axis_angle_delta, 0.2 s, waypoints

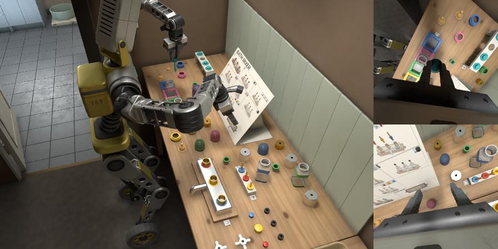R 472 -238 190, 46 -9 -89, -19 -98 0, 70. L 338 225 236, -5 20 -98, 95 30 1, 21. Base. Camera 24 -1117 1076, 19 70 -69, 96 -29 -3

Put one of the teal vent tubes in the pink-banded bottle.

right position: 3.8 -5.6 -0.2; rotation: -0.21 -0.70 -0.68 3.6
left position: -3.0 -2.5 -0.9; rotation: -0.65 0.71 0.28 0.7; gripper: 1.7
base: 0.0 0.0 0.0
